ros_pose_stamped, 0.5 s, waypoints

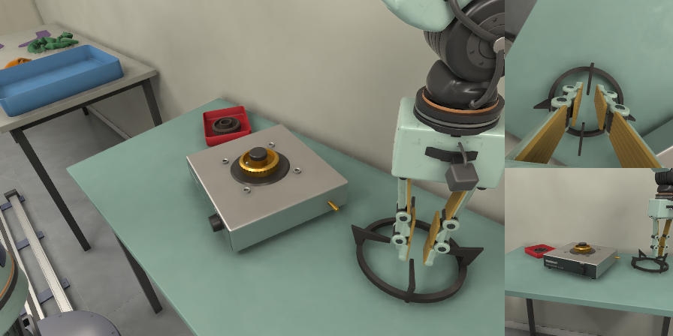R 683 -697 104, 0 0 -100, -48 88 0, 24. Camera 278 -829 565, 48 64 -60, 75 -66 -11
pose: {position: {x: 0.6834, y: -0.6967, z: 0.1036}, orientation: {x: 0.248, y: -0.969, z: -0.001, w: 0.000}}
gripper: {position: 0.0238}

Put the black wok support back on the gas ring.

pose: {position: {x: 0.6861, y: -0.6959, z: 0.0548}, orientation: {x: 0.248, y: -0.969, z: 0.000, w: 0.001}}
